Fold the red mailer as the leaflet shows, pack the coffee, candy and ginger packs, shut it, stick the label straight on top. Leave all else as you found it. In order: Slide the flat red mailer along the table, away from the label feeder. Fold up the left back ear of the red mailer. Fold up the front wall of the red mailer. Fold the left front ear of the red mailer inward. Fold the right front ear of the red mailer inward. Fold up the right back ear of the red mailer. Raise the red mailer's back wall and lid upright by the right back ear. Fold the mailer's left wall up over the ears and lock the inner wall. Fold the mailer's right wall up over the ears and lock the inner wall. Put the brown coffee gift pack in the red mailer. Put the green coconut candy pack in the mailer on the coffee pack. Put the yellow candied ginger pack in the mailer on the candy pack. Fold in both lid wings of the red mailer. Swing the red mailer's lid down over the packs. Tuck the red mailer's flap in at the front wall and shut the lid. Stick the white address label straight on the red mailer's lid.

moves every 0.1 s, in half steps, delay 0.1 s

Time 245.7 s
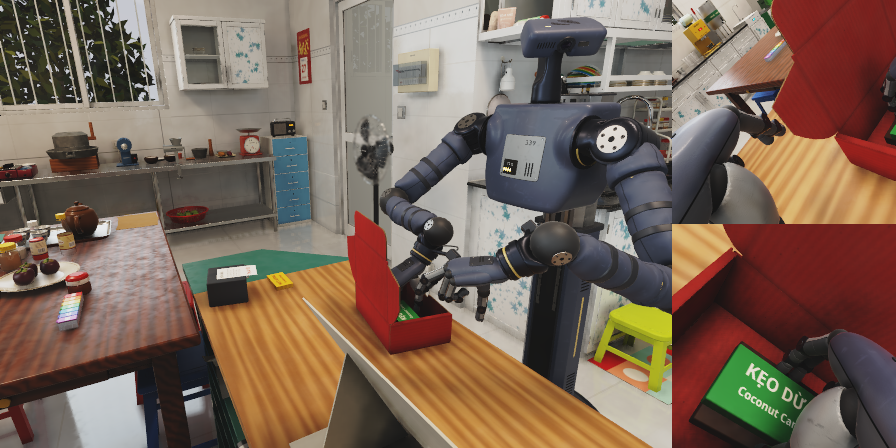C517 R540628487500600500404500471066t515506624i524587625m506587626r490540563l478540557e546578574 L554594431474594520591531474096t515512623i524394624m506393625r490460566l479461560e659588427

Rl500500501
hold
Rr500501501
R501476502
R503436501
R502416512
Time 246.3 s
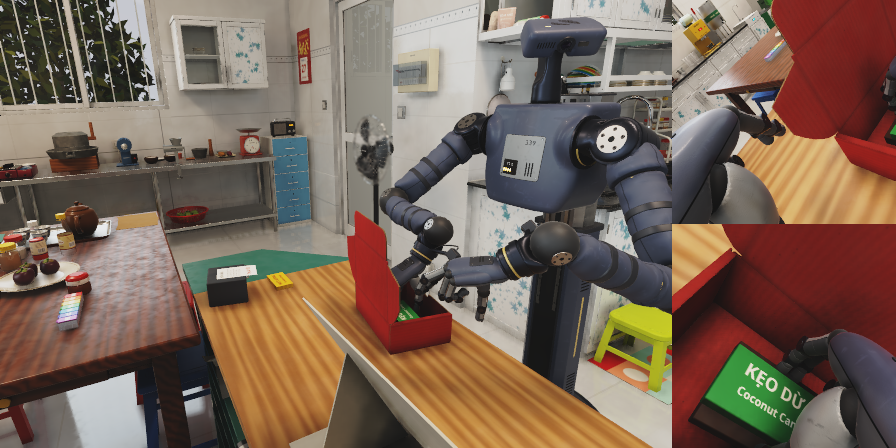C517 R540626487500600500404500471066t515506624i524587625m506587626r490540566l478539559e546578574 L554594431474594520591531474096t515512623i524394624m506393625r490460566l479461560e659588427

R502422533e476470522
R496440559
R490460583
R484476597
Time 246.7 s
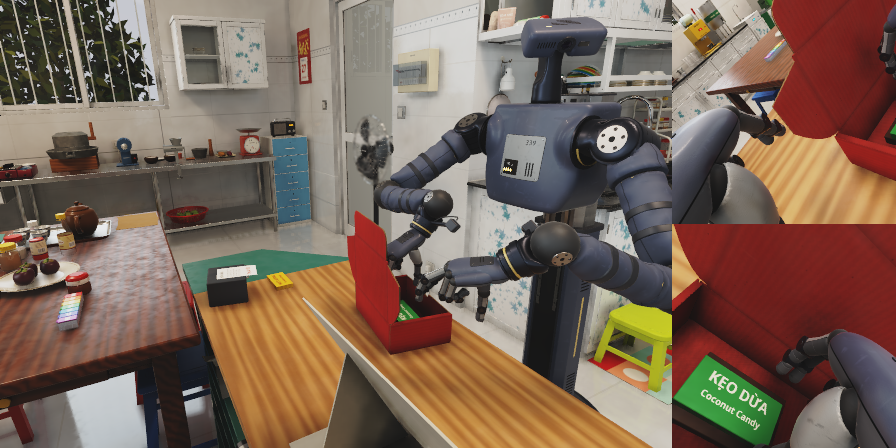C517 R540610494500600500404500471066t515506624i524587625m506588626r490540566l478539559e541572579 L554594431474594520591531474096t515512623i524394624m506393625r490460566l479461560e659588427

R480486603e497478608
R478492604e503470612
R476496603e512466615
R471498596502498499500i500501500e519464610
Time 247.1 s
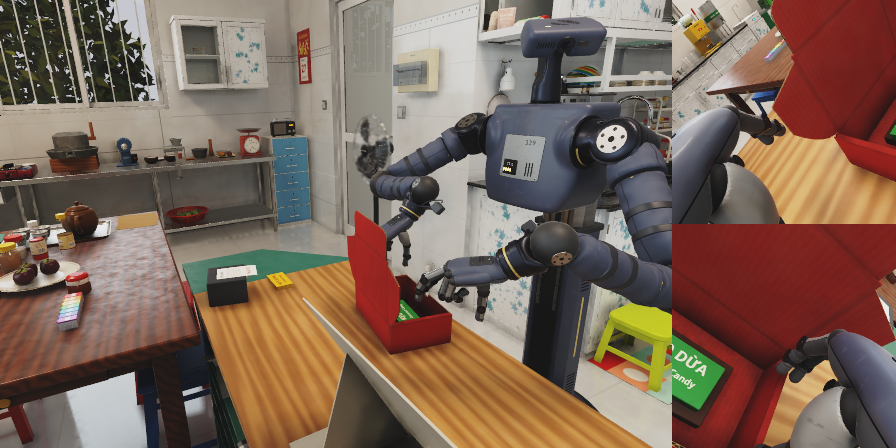C517 R536606516500600500404500471066t515506624i524587625m506588626r490540566l478539559e540568601 L554594431474594520591531474096t515512623i524394624m506393625r490460566l479461560e659588427

R464500583500496500500e522458601
R451504569500494500500t500499500m500501500
R432506559500494500500
R418510549500494500500i500501500
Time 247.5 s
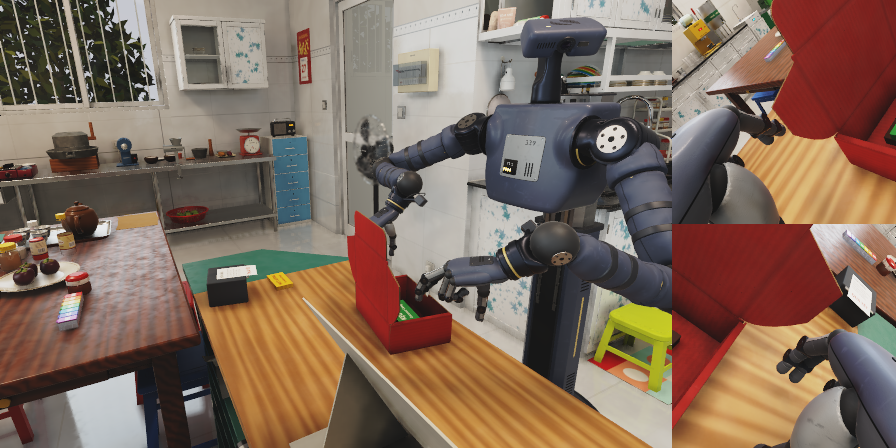C517 R528606534500600500405500468067t515506624i524588625m506588626r490540566l478539559e545559623 L554594431474594520591531474096t515512623i524394624m506393625r490460566l479461560e659588427

R408512540500494500500t500499500
R400510530500494500500i500501500m500501500
R396510525500494500500
R397512521500494500500t500499500i500501500
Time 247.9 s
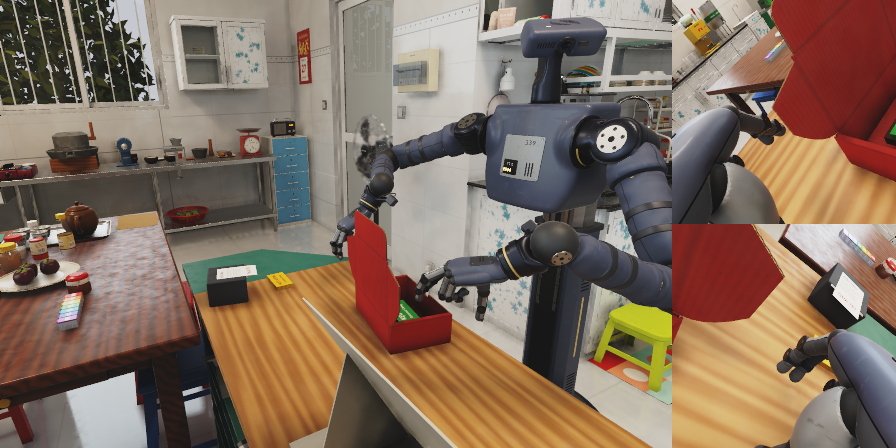C517 R508608543500600500407500464068t515505624i524589625m506588626r490540566l478539559e548553631 L554594431474594520591531474096t515512623i524394624m506393625r490460566l479461560e659588427

R398512518501494502500
R397512516499496503500t500499500i500501500m500501500e484496478
R397512516498496501500
R397512516500494500500t500499500i500501500m500501500
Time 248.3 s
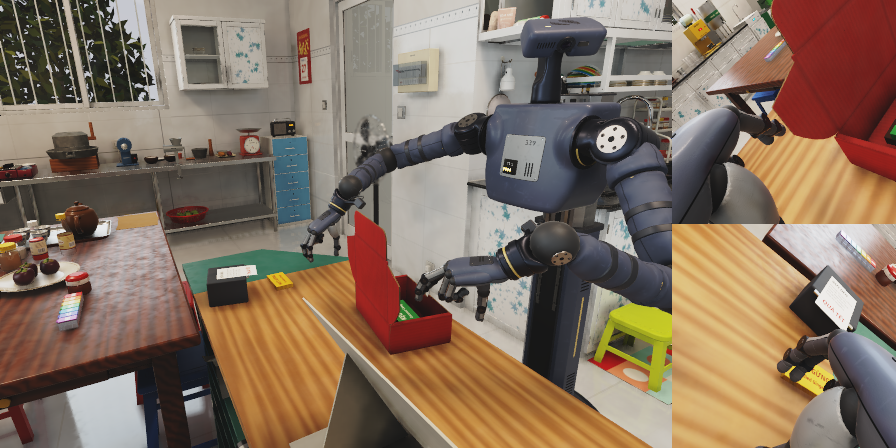C517 R486611547500600500408500460070t515505624i524589625m507589626r490540566l478539559e545552628 L554594431474594520591531474096t515512623i524394624m506393625r490460566l479461560e659587427

R397512516501494502500
R399512520501494502500t500498500m500501500
R400512524501494502500t500499500
R422510520
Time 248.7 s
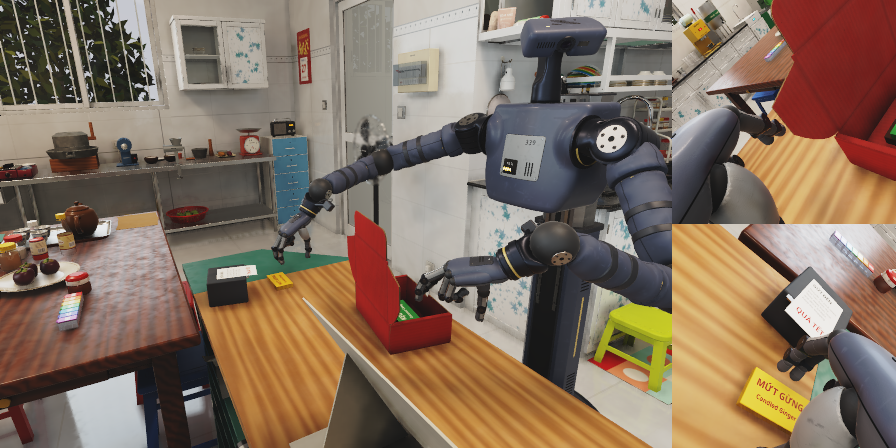C517 R463614551501600500410501456072t515504624i524590625m507590625r490540566l478539559e540553619 L554594431474594520591531474096t515512623i524394624m506393625r490460566l479461560e659587427

R463504509
hold
R504500499
R502502499500500500500
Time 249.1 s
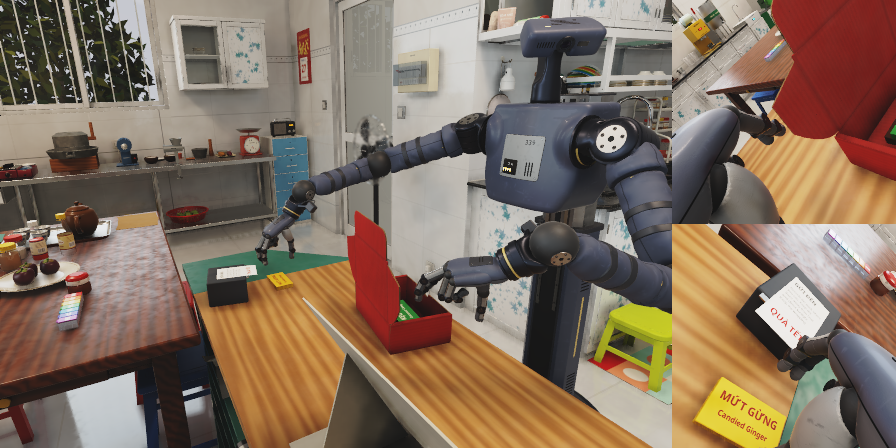C517 R453615553500600500411500455072t515503624i524590625m507591625r490540566l478539559e537554613 L554594431474594520591531474096t515512623i524394624m506393625r490460566l479461560e659587427

hold
hold
hold
hold
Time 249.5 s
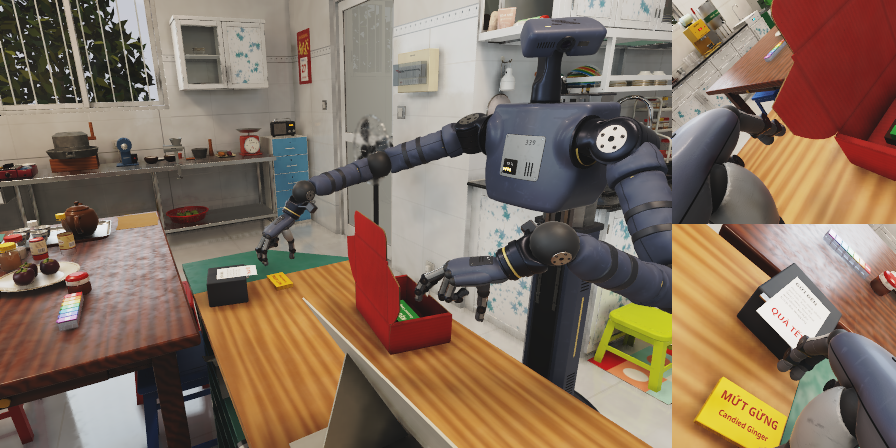C517 R453615553500600500411500455072t515503624i524590625m507591625r490540566l478539559e537554612 L554594431474594520591531474096t515512623i524394624m506393625r490460566l479461560e659587427

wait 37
Li499500500r500501505l500501501
Li498500500m499500500r499497529l501503516
Li497500500m498500500r495470552l499489540
Li498500500r496438548l494455546
Lr496443528l492434526
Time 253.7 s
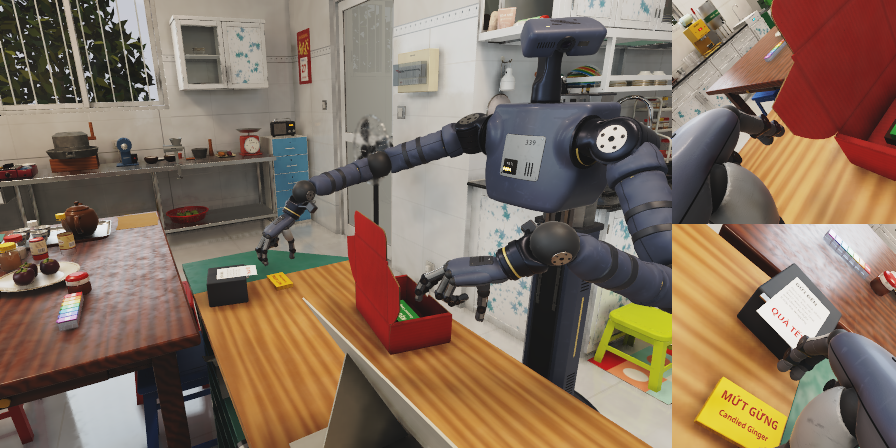C517 R453615553500600500411500455072t515503624i524590625m507591625r490540566l478539559e537554612 L554594431474594520591531474096t515512623i522394624m505393625r489457596l480464577e659587427

Lr501465505l492446504
Lr502484498l499475494
Ll500492496
Ll501497498
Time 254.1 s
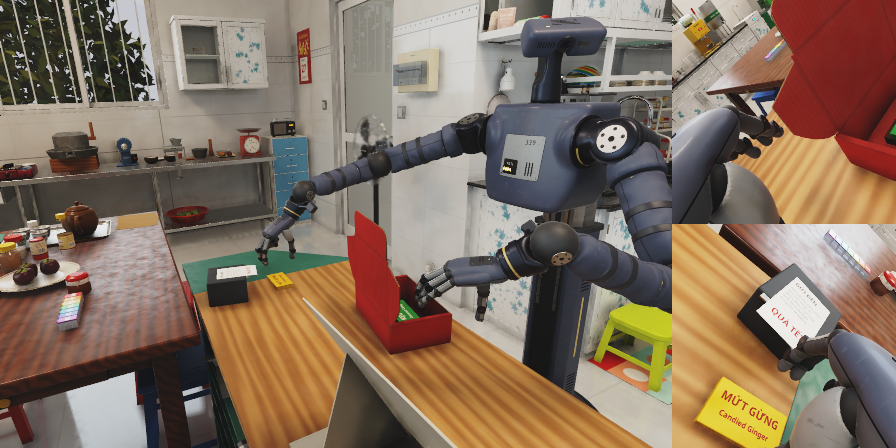C517 R453615553500600500411500455072t515503624i524590625m507591625r490540566l478539559e537554612 L554594431474594520591531474096t516512623i521394624m504393625r487399623l471399604e659587427

hold
R501518504
R503550508
R501568508t500501500i500499500m500499500
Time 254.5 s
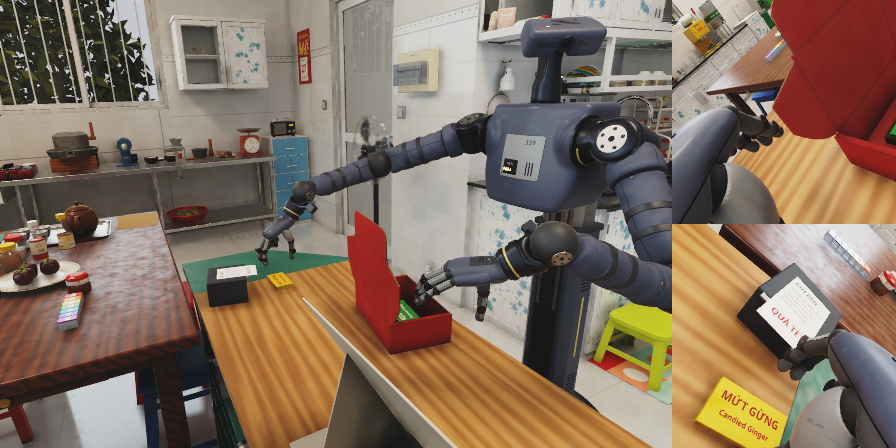C517 R453616554500600500411500455072t515503624i524590625m507591625r490540566l478539559e538554612 L554594431474594520591531474096t516512623i521394624m504393625r488393622l472396602e659587427

R500568506
R501554502t500503500i500498500
R503538501t500508500i500496500m500496499r500500498l501500499e500510489
R502522499t500501500i500499500m500499500r499500500l501500501
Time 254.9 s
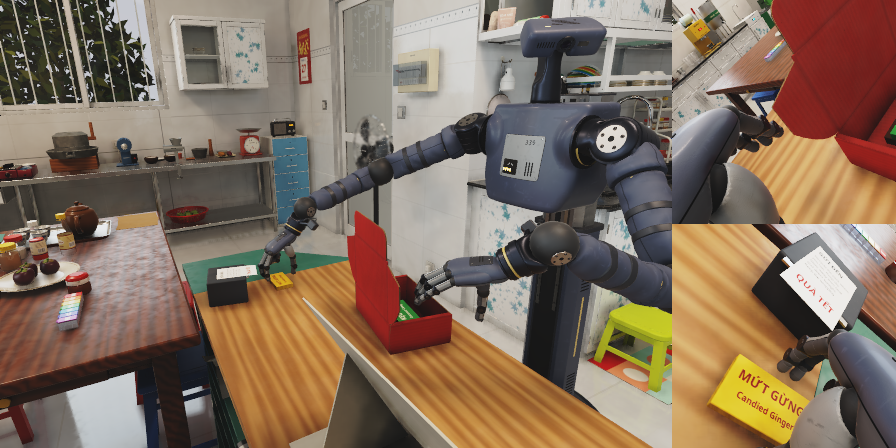C517 R453630555500600500411500455071t515504624i524589625m507590625r490540566l478539559e539560609 L554594431474594520591531474096t515512623i521394624m504393625r488393622l472396602e659587427

Ri500501500
R501502502r500500501l500500501
Rt499500500i500499500
Rt500505500i500497500m500497500r500500499l500500499
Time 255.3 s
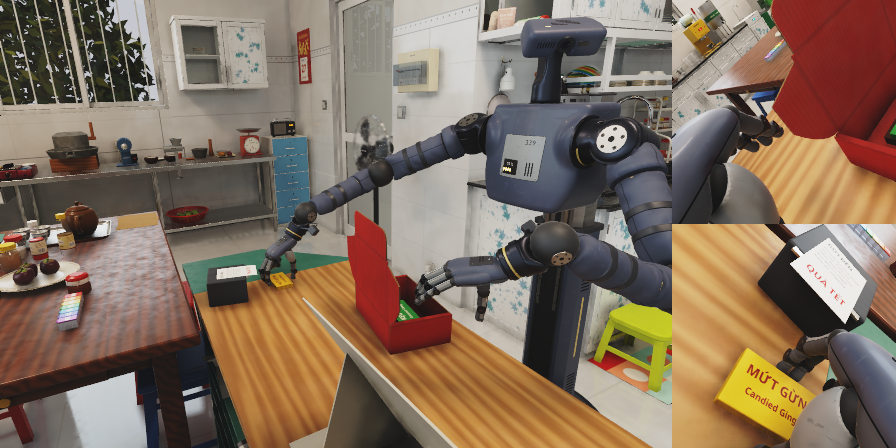C517 R454633555500600500411500455068t515506624i524589625m507589625r490540566l479539560e539560608 L554594431474594520591531474096t515512623i521394624m504393625r488393622l472396602e659587427

Rt500502500r500500501l501500500
R500500500t500504500r500500499l500500499
Rt500508500i499495500m500496499r500500497l500500498
Rt500511499i499494500m500494499r500500497l500500497
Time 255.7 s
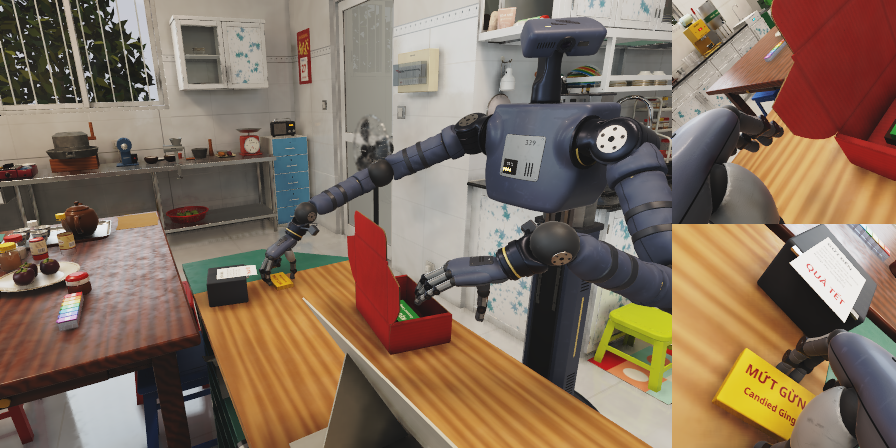C517 R454633555500600500411500455063t515509624i524586625m506586625r490540566l479539559e539560608 L554594431474594520591531474096t515512623i521394624m504393625r488393622l472396602e659587427

Rt500499500i500498500m500498500r500500501l500500501
hold
Rt500501500i500499500m500500501
Rt500508500i500497500m500497500r500501500l501500500
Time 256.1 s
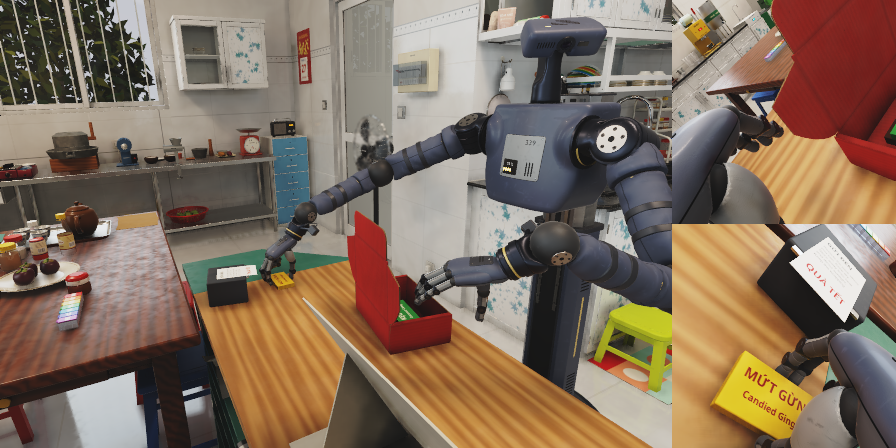C517 R454633555500600500411500455056t515512624i524583625m506583625r490540565l479539559e539560608 L554594431474594520591531474096t515512623i521394624m504393625r488393622l472396602e659587427

Rt501513499i500495500m500495499r500500497l501500497
Rt500501500i500499500m500499500r500500501l501500500
Rt500503500i500497500m500497500r500499500l500500499
Rt500508499i499494500m500495499r500501498l500501498
Rt501510499r500500497l500500497
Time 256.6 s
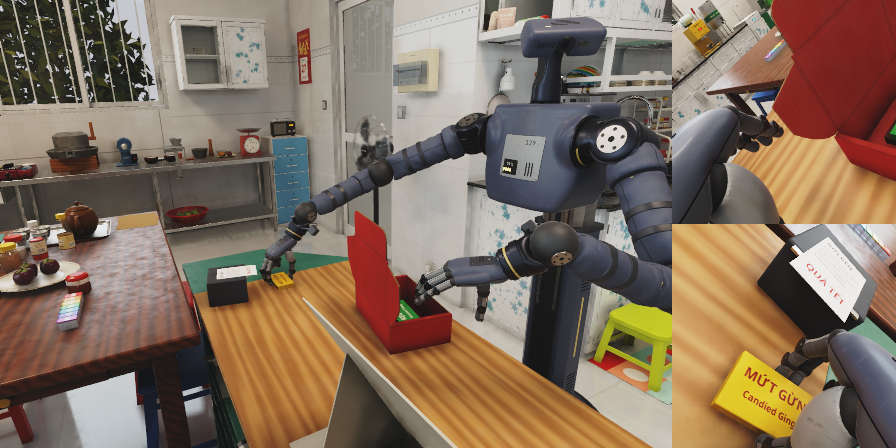C517 R454633555500600500411500455053t515515624i524582625m507582625r490540565l479539558e539560608 L554594431474594520591531474096t515512623i521394624m504393625r488393622l472396602e659587427

Rt501512499i500493500m500494499r500500497
Rt501512498r500500497l500500498
Rl501501498
Ri499494499r500500497l501501498
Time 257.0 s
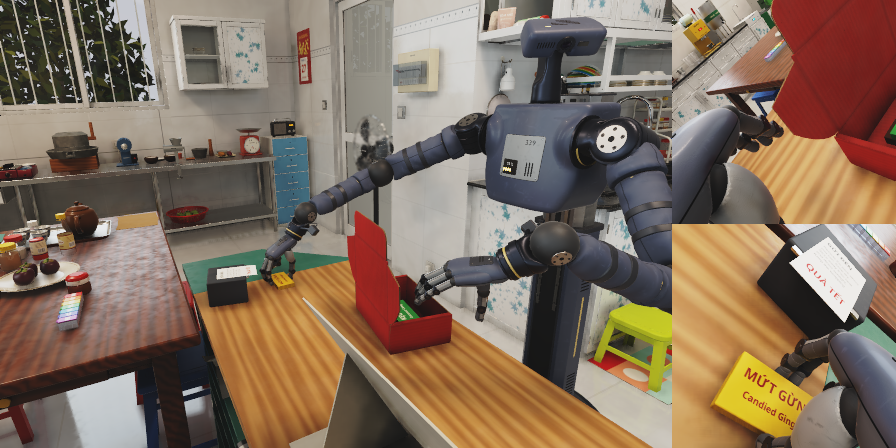C517 R454633555500600500411500455051t515515625i524580626m507581625r490540562l479539555e539560608 L554594431474594520591531474096t515512623i521394624m504393625r488393622l472396602e659587427

hold
Rm499494499r500501497l500500498
hold
hold
R500470500r499501499l500501499
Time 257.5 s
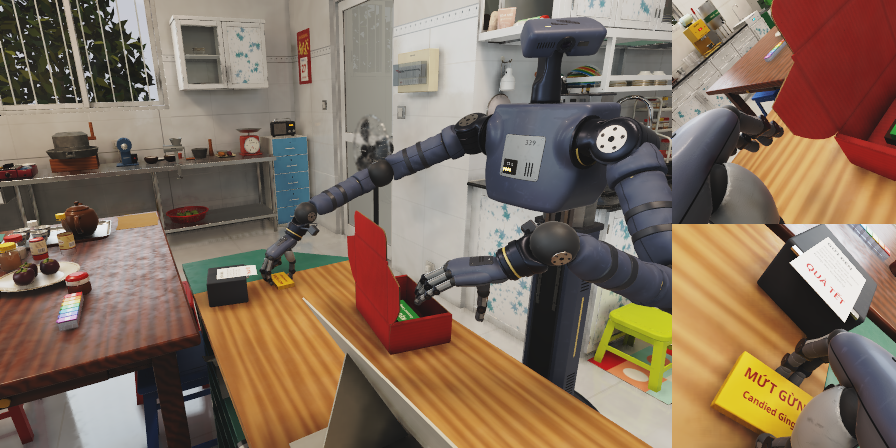C517 R454633555500600500411500455050t515515624i523581625m506581625r491541558l479540552e539560608 L554594431474594520591531474096t515512623i521394624m504393625r488393622l472396602e659587427

R504442499
R517428494500502500500
R536432489500506500500r500501499l500501499
R560438483500506500500
